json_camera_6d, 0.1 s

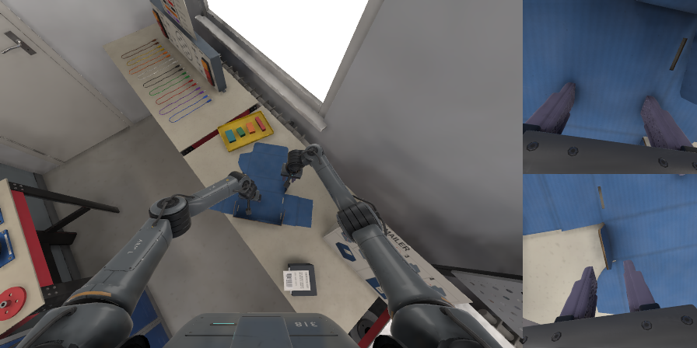R 142 25 911, -1 40 92, -98 -18 7, 36. L -58 133 968, 1 30 95, -98 -17 7, 86. Base. Head 0 69. Camera 966, 0 -36 -93
{"right": {"position": [0.142, 0.025, 0.911], "rotation": [-0.191, 0.899, -0.394, -0.982, -0.179, 0.068], "gripper": 0.036}, "left": {"position": [-0.058, 0.133, 0.968], "rotation": [-0.182, 0.938, -0.296, -0.983, -0.170, 0.067], "gripper": 0.086}, "base": [0.000, 0.000, 0.000], "head": [0.000, 1.200]}

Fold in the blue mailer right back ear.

{"right": {"position": [0.142, 0.026, 0.912], "rotation": [-0.191, 0.896, -0.401, -0.982, -0.175, 0.078], "gripper": 0.042}, "left": {"position": [-0.058, 0.143, 0.976], "rotation": [-0.187, 0.937, -0.294, -0.982, -0.173, 0.072], "gripper": 0.086}, "base": [0.000, 0.000, 0.000], "head": [-0.001, 1.200]}
